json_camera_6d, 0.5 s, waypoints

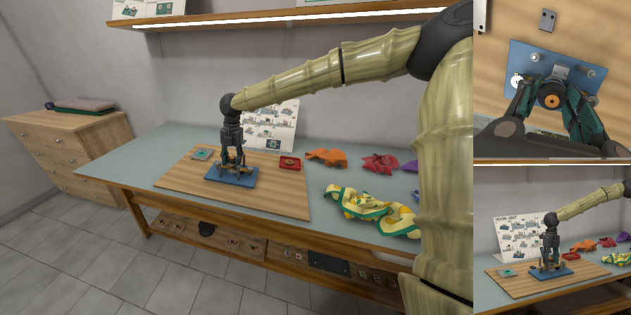R -20 13 680, -1 85 53, 96 16 -23, 47. Base. Head -7 32. Camera 465, 0 -84 -54
{"arm": {"position": [-0.020, 0.013, 0.680], "rotation": [0.282, -0.505, 0.816, 0.959, 0.158, -0.234], "gripper": 0.047}, "base": [0.000, 0.000, 0.000], "head": [-0.123, 0.566]}

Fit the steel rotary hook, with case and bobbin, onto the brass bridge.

{"arm": {"position": [-0.020, 0.019, 0.680], "rotation": [0.267, -0.513, 0.816, 0.964, 0.147, -0.223], "gripper": 0.041}, "base": [0.000, 0.000, 0.000], "head": [-0.123, 0.566]}
